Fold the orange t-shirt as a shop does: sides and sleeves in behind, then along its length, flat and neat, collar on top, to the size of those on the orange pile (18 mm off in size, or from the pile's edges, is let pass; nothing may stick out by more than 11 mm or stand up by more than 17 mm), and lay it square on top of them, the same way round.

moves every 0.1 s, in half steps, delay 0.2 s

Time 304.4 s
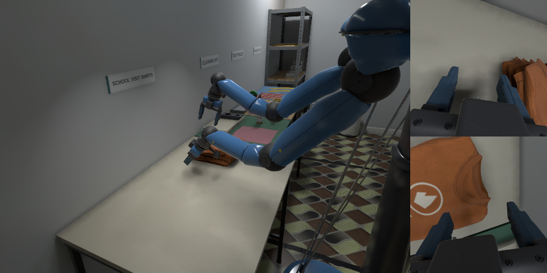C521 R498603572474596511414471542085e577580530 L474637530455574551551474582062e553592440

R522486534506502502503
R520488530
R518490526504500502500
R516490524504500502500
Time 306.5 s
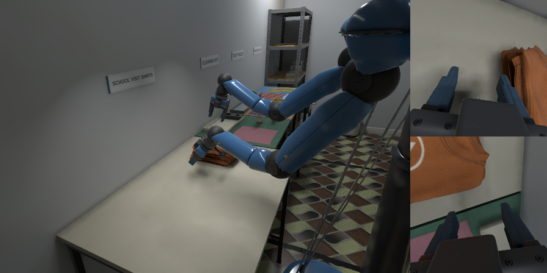C521 R509607591481596523413473542066e581581535 L481636526455574551551474582062e559598436

R510544518506502484492 L532496490
R510542516506502484500 L530498492
R508542514506502482495 L532498494
R506542510506502484500 L530498496
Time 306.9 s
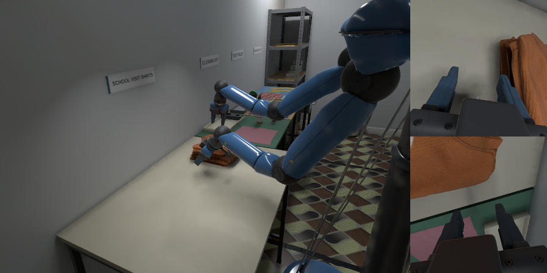C521 R512617595493596527411481542050e580580535 L488635524455574551551474582062e564601432

R504540506506502486497 L528498496
R502538502506502488500 L528498498
R502534500504500492500 L526498500
R500528500502500496500 L520500500
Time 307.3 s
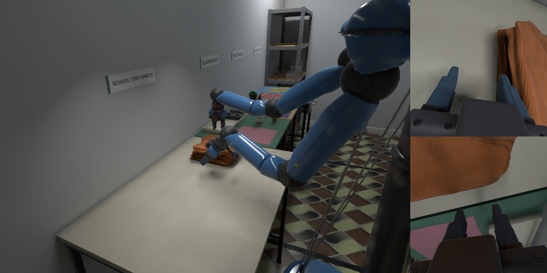C521 R513627598506595532410491543042e576576535 L495635523455574551551474582062e569604429

R500522498502500496500 L516500500
R500516498 L512498500
R498510498 L508498500
L504500500
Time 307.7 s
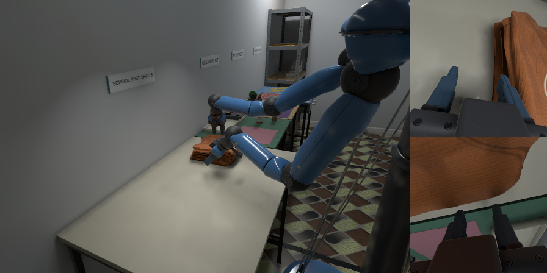C521 R513633598510594533410494543042e575575535 L499635523455574551551474582062e570605428

R500500498 L500500504
R500500496 L498500508
L498500512
R498500496 L496498516
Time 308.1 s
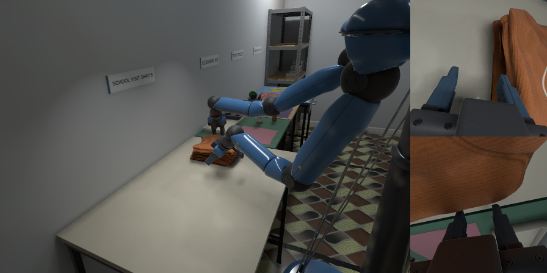C521 R513634597510594534410494543042e574574535 L500635523455574551551474582062e571605428

R498500494 L494498518
R496498492 L492500520
R498498492 L490500522
R498500494 L486498522
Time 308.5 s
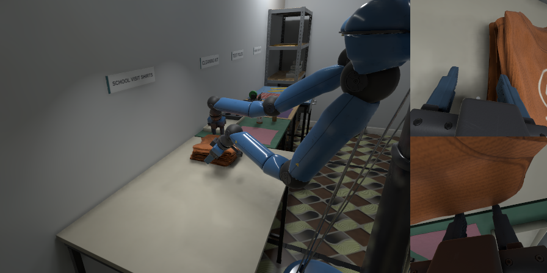C521 R512634596510594534410494543042e574575534 L499635526455574551551474582062e569603431

R496500492 L482500520
R496498492 L476500520
R496500492500500500497 L474500518
R496500492 L472500516
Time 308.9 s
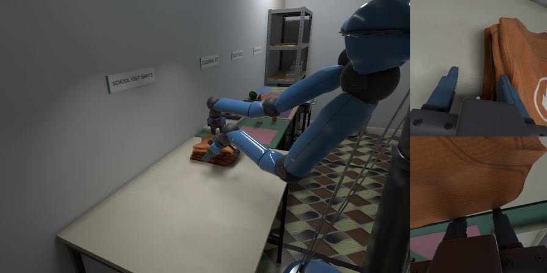C521 R512635595510594534410494543042e574575533 L496635531455574551551474582062e566600435

R496500492 L470500516
R496500490500500500496 L470502516
R496500490500500500509 L472502516
R494500492 L472502514
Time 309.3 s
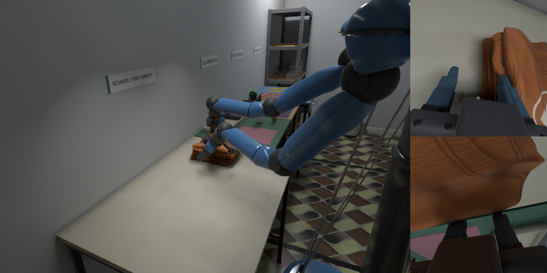C521 R511634593510594534410494543042e574575533 L490635535456574551551474582062e562596440

R496500492 L472502512
R496502492 L474502512
R496502494 L476502512
R496502494 L480502512
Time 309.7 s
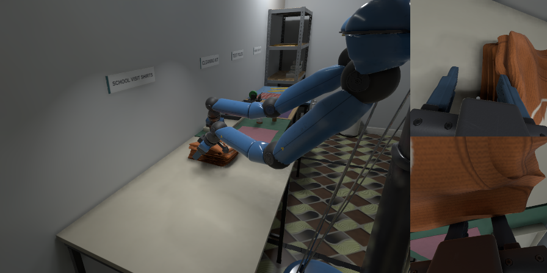C521 R510634591510594534410494543041e573576532 L483635538456574551551474582062e557592444

R498502494 L482502512
R498502494 L484502510
R498502496 L486500506
R498502496 L490500504
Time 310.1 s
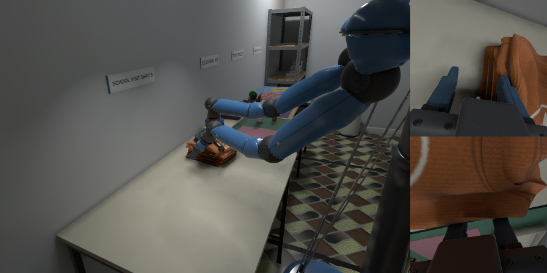C521 R509634590510593534410494543041e573576531 L479635540456574551551474582062e553588447

L494500504
hold
hold
hold
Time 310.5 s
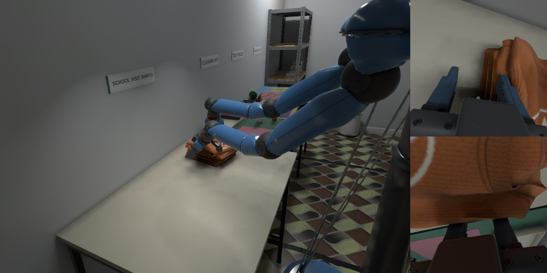C521 R509634589510594534410494543041e573576531 L477635542456574551551474582062e552585449

hold
L498502500
hold
L498502500
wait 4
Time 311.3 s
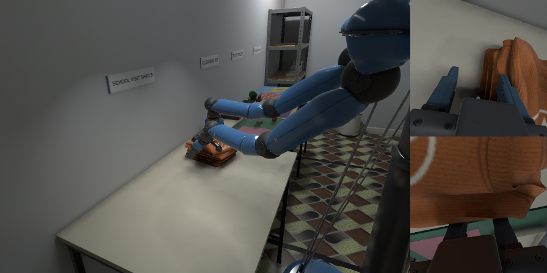C521 R509635589510594534410494543041e573576531 L476636542456574551551474582062e552585449

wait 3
R500500502500500500497 L498500498
R502500506498500500509 L496500494
R506498510 L494502490
R508496514 L494502486500500500497
R510496518 L494500480
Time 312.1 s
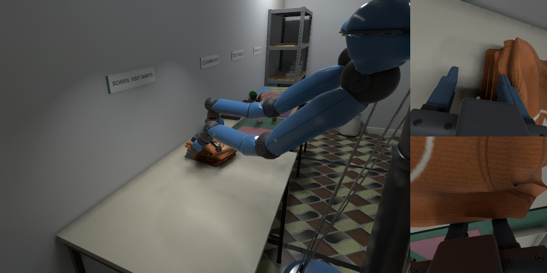C521 R509635590510594533410495543038e573575531 L476635541456574551551474582062e552585449

R510492520498500502500 L492500478
R508486518 L492502476
R508482516498500504507 L492500476
R506474512496500508500 L494498478
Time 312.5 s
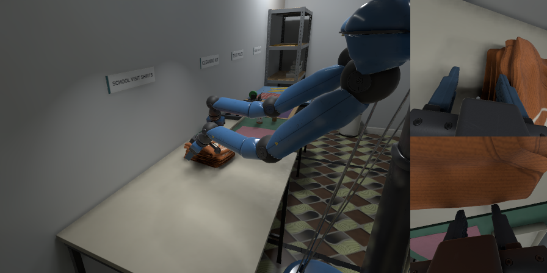C521 R511633594509594532410494543040e574575534 L474636536456574551551474582059e552588445

R504466508496500512508 L496500480
R502458502496500514500 L496500480
R500454496496498514508 L496500482
R496452492496498514500 L498500488
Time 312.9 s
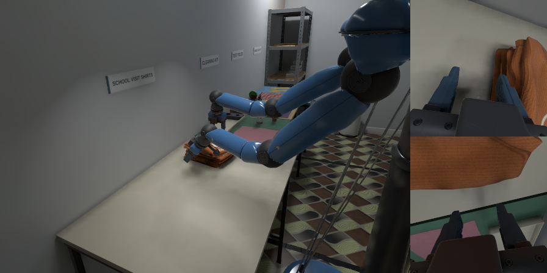C521 R512626596501596529411488543055e577578535 L473636531456574551551474582059e552591442

R494452490494498516507 L500500492
R492454488494498516500
R492456486496498514507 L500500500
R494458486496498512500
